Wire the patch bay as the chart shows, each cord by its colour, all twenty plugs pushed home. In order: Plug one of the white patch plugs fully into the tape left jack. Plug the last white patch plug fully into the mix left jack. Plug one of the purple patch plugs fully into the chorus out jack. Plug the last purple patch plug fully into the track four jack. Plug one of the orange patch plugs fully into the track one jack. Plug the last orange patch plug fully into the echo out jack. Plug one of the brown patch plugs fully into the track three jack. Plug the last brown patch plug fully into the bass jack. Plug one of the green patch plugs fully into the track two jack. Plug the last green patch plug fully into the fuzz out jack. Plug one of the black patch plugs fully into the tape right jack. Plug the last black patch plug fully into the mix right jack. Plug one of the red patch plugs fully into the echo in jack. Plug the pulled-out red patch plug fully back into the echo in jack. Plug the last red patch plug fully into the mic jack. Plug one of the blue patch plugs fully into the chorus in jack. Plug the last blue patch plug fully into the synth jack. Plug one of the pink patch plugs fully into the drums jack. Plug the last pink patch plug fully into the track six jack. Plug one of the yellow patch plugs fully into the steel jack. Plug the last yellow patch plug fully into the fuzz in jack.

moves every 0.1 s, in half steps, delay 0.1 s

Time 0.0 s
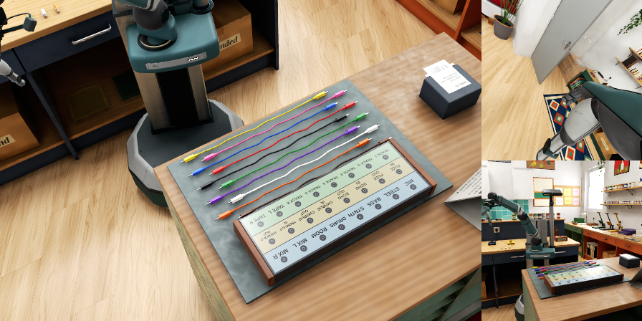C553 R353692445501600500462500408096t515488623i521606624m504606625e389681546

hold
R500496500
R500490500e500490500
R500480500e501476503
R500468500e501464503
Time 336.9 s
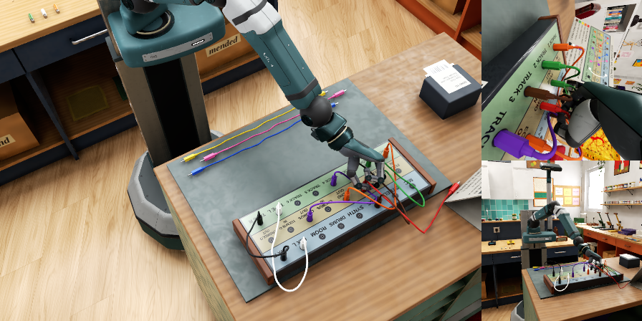C553 R557758415505567426600501507000t517542607i519551608m506545565e477660491

hold
hold
hold
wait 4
R500492500
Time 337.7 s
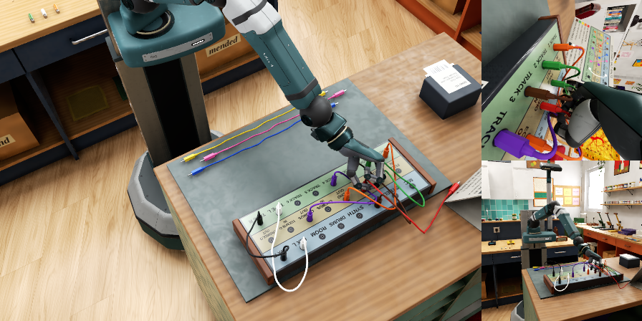C553 R557758415505567426600500507000t517542607i519551608m506546562e477660491

R500484500
R500472500
R500462500
R500452500
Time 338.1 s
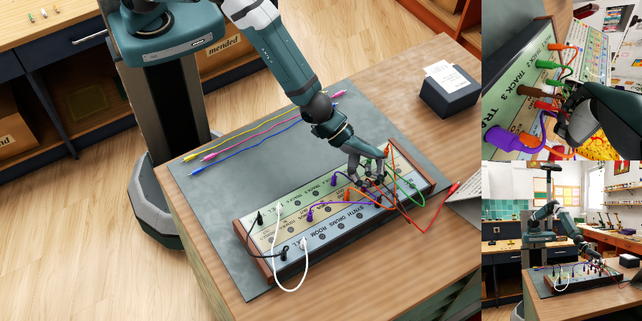C553 R557753415505567426600500507000t517542607i519551608m506546562e475656492

R500442500
R501432498i505479481
R499438502
R500440500
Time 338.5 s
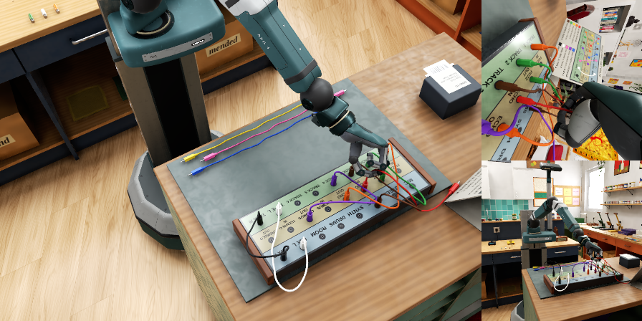C553 R557740415505567426600500507000t517542607i519550608m506545562e472649495

R500440500
R500436500
R500436500
R500444500
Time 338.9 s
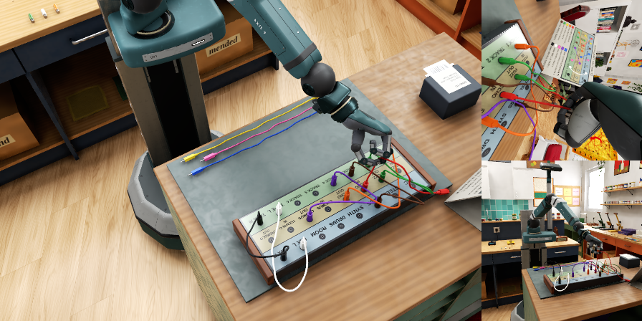C553 R557729415505567426600501507000t517542607i519550608m506545562e469644498

R502454501
R500470503
hold
hold
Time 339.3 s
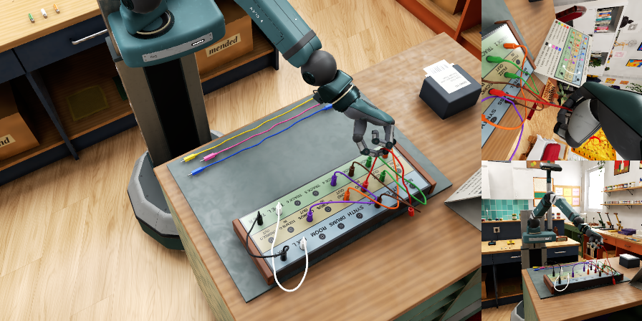C553 R557723415505567426600501507000t517542607i519550608m506545562e468641499

hold
hold
hold
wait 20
R502496501
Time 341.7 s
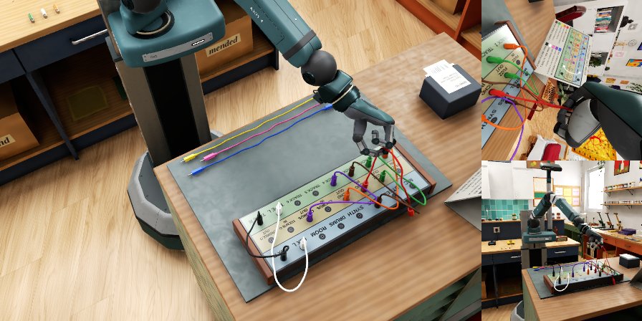C553 R557723415505567426600500507000t517542607i519550608m506545562e468641499

R502490501
R502486501
R502486501
R502486501
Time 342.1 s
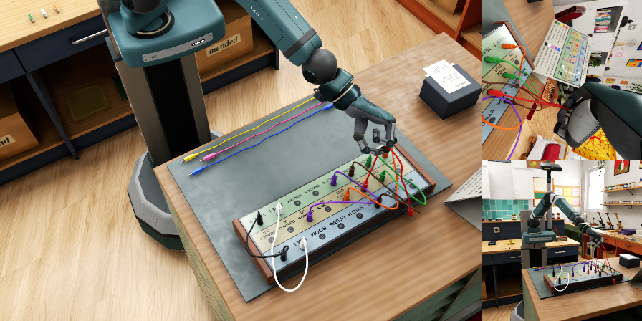C553 R558721415505567426600501507000t517542607i519550608m506545562e467641499

R502484501
R502484501
R502484501
R503482502
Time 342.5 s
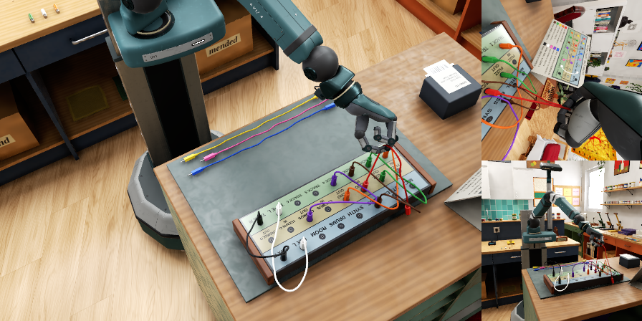C553 R558719415505567426600501507000t517542607i519550608m506545562e467640500

R503482502
R499500502500500500500
hold
hold
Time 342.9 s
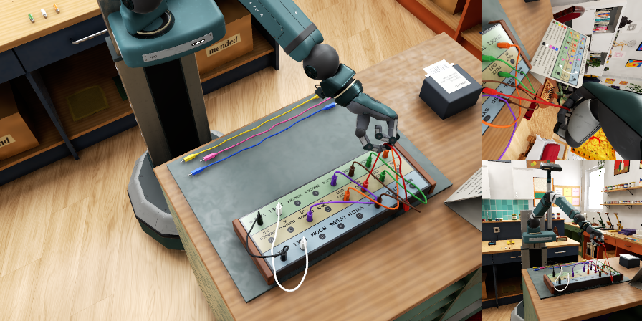C553 R558718414505567426600501507000t517542607i519550608m506545562e467640500

hold
R500500503
hold
hold
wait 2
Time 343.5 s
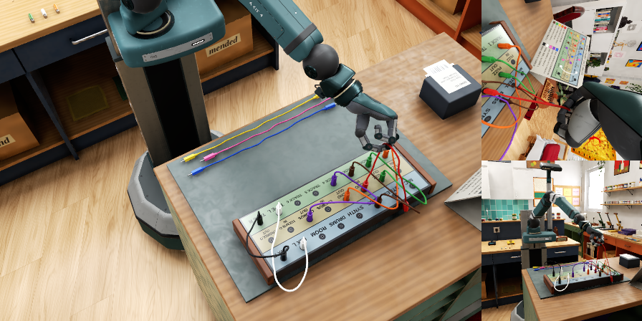C553 R558718415505567426600501507000t517542607i519550608m506545562e467640500

hold
hold
hold
hold
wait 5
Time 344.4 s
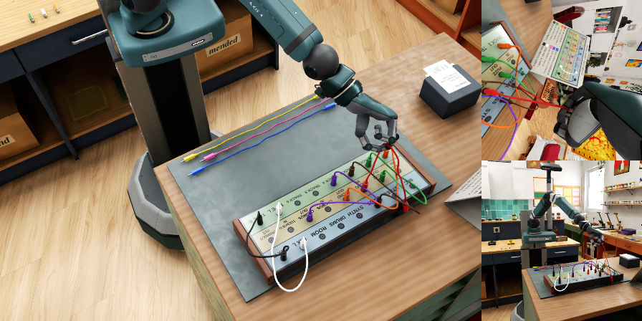C553 R558718415505567426600501507000t517542607i519550608m506545562e467640500

hold
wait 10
R500496500
R502492501
R502488501
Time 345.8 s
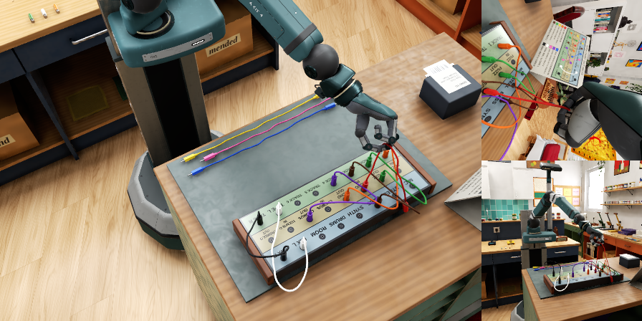C553 R558718415505567426600501507000t517542607i519550608m506545562e467640500

R502486501
R502482501
R502480501500500497500
R499500502500500500500
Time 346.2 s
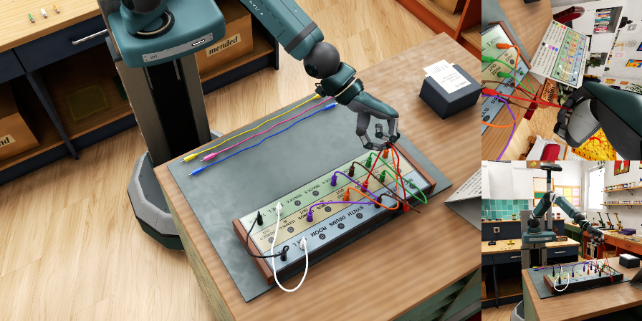C553 R558716414505567426600501508000t517542607i519550608m506545562e466639500

R498506503500500500500
hold
hold
hold
